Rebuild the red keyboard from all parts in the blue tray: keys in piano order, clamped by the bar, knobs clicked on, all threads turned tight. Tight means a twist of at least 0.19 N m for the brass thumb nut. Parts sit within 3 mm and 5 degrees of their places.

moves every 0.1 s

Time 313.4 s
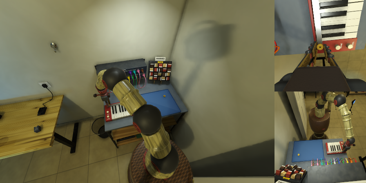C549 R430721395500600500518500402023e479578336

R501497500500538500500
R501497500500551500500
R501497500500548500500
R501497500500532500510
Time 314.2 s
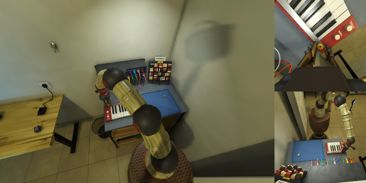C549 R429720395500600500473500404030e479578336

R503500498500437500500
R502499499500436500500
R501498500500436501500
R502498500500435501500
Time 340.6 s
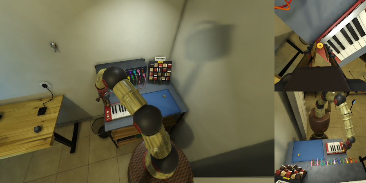C549 R430718394500600499591500458030e481575335

R540477510500488501500
R554484513500481500500
R564491516500476500500
R566495517500475500500
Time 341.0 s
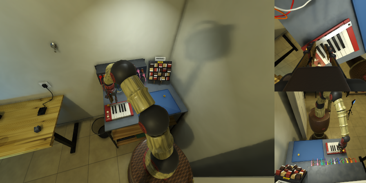C549 R446710399500600500597500476033e492568336

R568497517500475500500
R567499516500474499500
R568500516500474499500
R567500517501474499500
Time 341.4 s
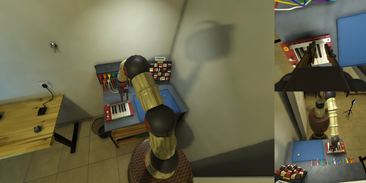C549 R475710406499600499599501516033e505565339

R568501517501475499500
R567500516501474499500
R567500516500474499500
R567500516500474499500
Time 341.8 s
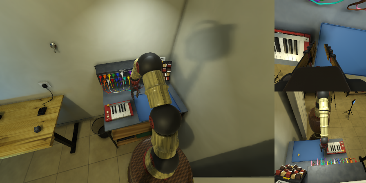C549 R502711413499600500587501549033e519564343

R567501517501475499500
R567500517501474499500
R566500516501474499500
R566500515500474499500
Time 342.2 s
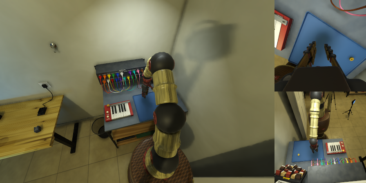C549 R528711420499600500565501576033e532566347

R566500516501475499500
R566500517501475499500
R566501516501474499500
R565503516501474499500
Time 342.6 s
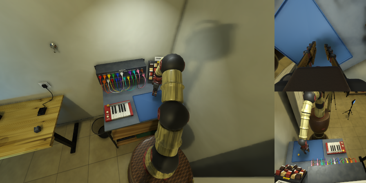C549 R555712427499600500534500594033e545571351

R562506515501476499500
R557510514500478499500
R545513511500483499500
R533516508501489499500
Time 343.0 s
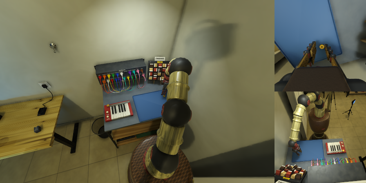C549 R577717432499600499505501600033e557579355

R518515505501494499500
R507511502
R501505500
hold
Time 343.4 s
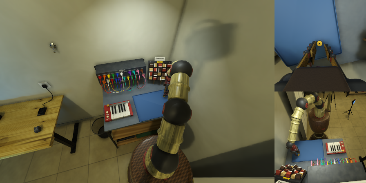C549 R582722434500600499499501600033e560583357

hold
hold
hold
R499499499
R498498498
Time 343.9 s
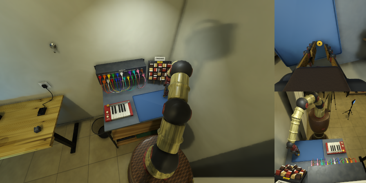C549 R582722434500600500500500600033e560583357

hold
hold
hold
hold
R499504497
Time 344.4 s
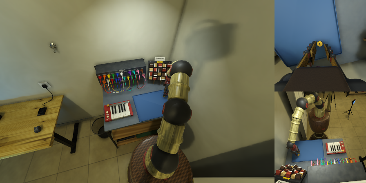C549 R582722434500600500500500600033e560583357

R499510496
R499516496500501500500
R500517499
R500515499
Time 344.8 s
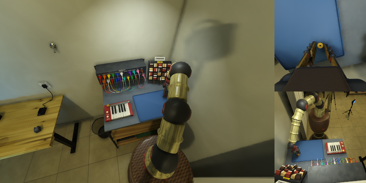C549 R581728433500600500500500600033e560587359

R500510498501500500487
R500503498
R500500498
R500499498500500500500
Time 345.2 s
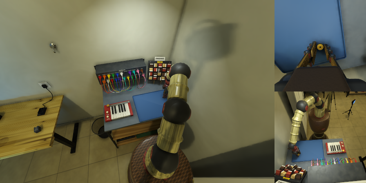C549 R581731433500600500500500600030e560588359

hold
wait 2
R499498499500500500495
hold
hold
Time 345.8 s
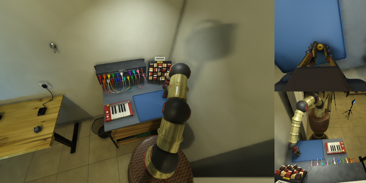C549 R581731433500600500500500600023e561589360

R500492499
R498485498500499500500
R491476497500496500500
R479472493500493500500
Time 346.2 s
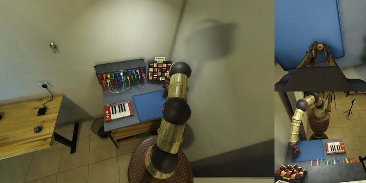C549 R580727432500600500498500600023e559585358

R462472490500487500500
R447476486500481500500
R438481485500477500500
R435485484500475500500
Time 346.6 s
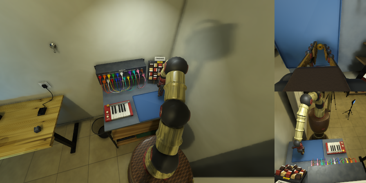C549 R562718428501600501475499597023e549575353

R434488483499475501500
R434489483499475501500
R434489484500475501500
R433490483500475501500
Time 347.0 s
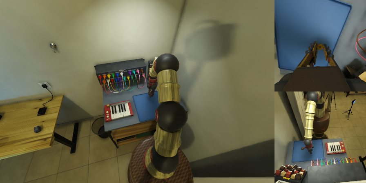C549 R536714422501600500444500583023e535568348

R433490483500476501500
R433490483500476501500
R433491484500475501500
R434493483499475501500
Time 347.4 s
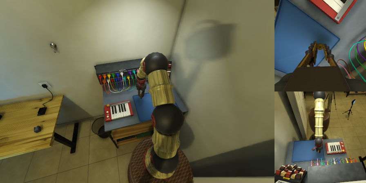C549 R510711416501600501419500559023e522565344

R437497484500477501500
R441501486500479501500
R452507488500483501500
R464511491500488501500
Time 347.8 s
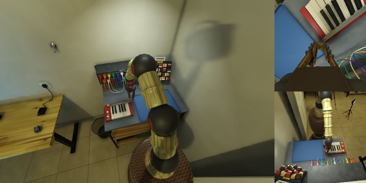C549 R487711411501600501406501533023e511566342

R481513495500493501500
R493511498
R500506500
hold
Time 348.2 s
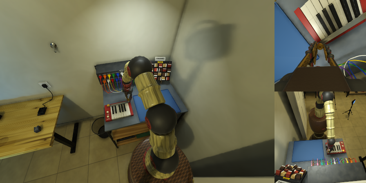C549 R481716409500600500404500527023e507569343

hold
hold
hold
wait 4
R501500499
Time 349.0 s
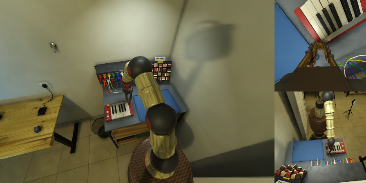C549 R481716409500600500404500527023e507569343

R501502499
R501503499
R501503499
R501504499
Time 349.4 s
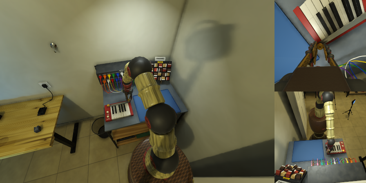C549 R482718409500600500404500527023e507570344

R501504498
R500504499
R500498499
hold
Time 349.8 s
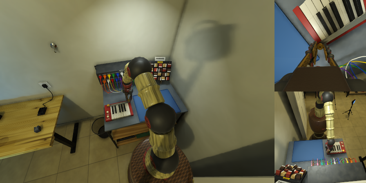C549 R481719410500600500404500527023e507570344

hold
hold
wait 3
R500498498
hold
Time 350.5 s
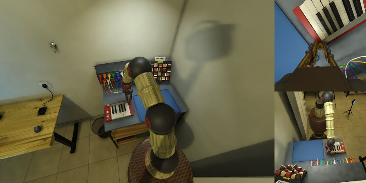C549 R482719409500600500404500527023e507570344

R500499498
hold
R501500499
hold
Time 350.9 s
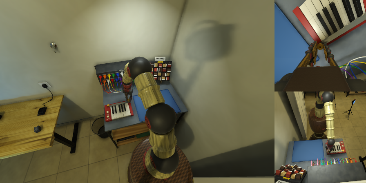C549 R481719409500600500404500527023e507570344

hold
R500498500
hold
R499498499
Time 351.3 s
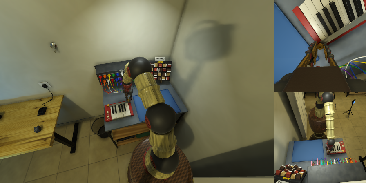C549 R481719409500600500404500527023e507570344

R500498498
hold
R501498498
hold
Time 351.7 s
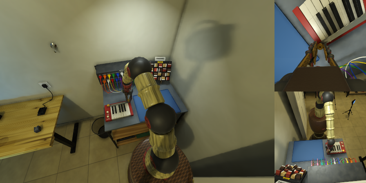C549 R481719409500600501404500527023e507570344

R502498499
hold
R501499499
R500500499500500499500
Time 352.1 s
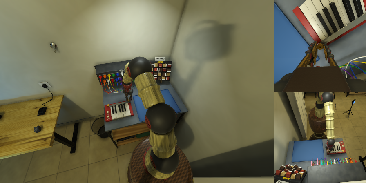C549 R482719409500600500404500527023e507570344

R500501499
R500502499
R500502499
R501502499
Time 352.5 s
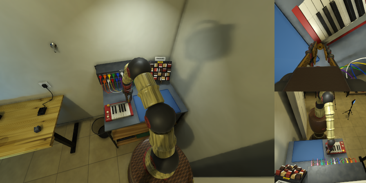C549 R482720409501600500404501527023e506571344

R501500499
R501498499
hold
hold
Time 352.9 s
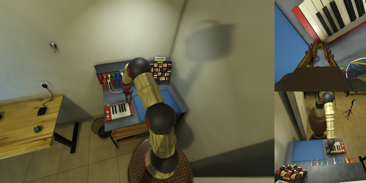C549 R482720409501600500404500527023e507571344

hold
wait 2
R501498498499510500500
R501497498499523501500
R501497498499539501500
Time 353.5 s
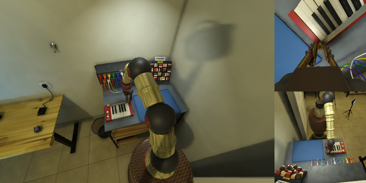C549 R482720409500600500408500540023e507571344

R501497498500551500500
R501497498500559499500
R500497498500558499500
R500497498499546500500
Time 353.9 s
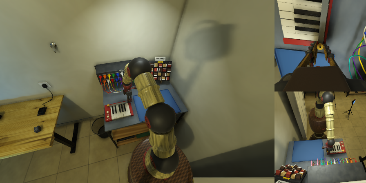C549 R482720409500600500467500594023e507571344

R500497498499531500500
R500497498499523500500
R500497498500520500500
R500497498500520500500
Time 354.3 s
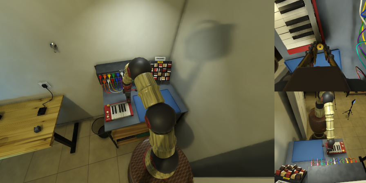C549 R482720409500600500495500600023e507571344

R500497498500520500500
R500497498499521500500
R500497498499521500500
R500497498500520500500
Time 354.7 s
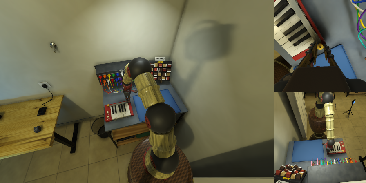C549 R482720409500600500523500597023e507571344

R500497498500520500500
R500497498500520500500
R500497499499523500500
R500497499499536500500
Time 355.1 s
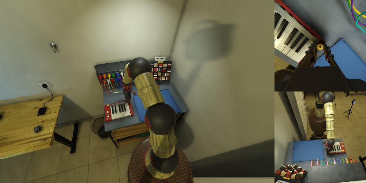C549 R482720409500600500553500585023e507571344

R500497498499550500500
R500497498500558500500
R500497498500557500500
R500497499500545500500
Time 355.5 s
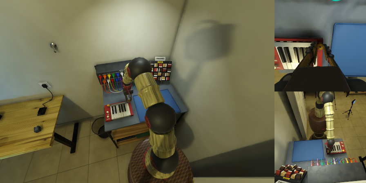C549 R482720408500600500595500533023e507571344

R500497499500531500500
R501497499500522500500
R501497499500520500500
R501497499500520500500
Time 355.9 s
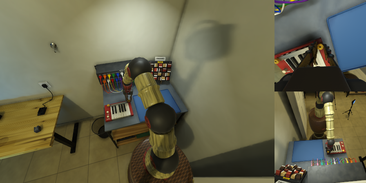C549 R482720408500600500600500492023e507571344

R501497499500522500500
R501497499500535499500
R501497499500549499500
R501497499500558500500
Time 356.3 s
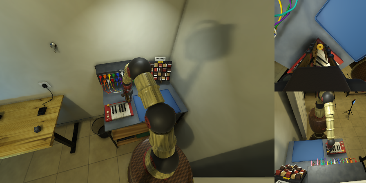C549 R482720408500600500582500443023e507571344

R501497499500560500500
R501498499500560500500
R501498499500560500500
R501498498500560500500
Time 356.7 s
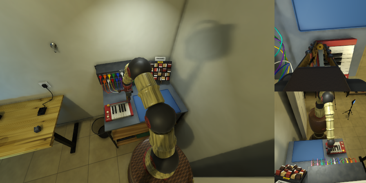C549 R482720408500600500513500401023e507571344

R501497498499560499500
R501498498499560499500
R501498498499557499500
R501498498500541500500
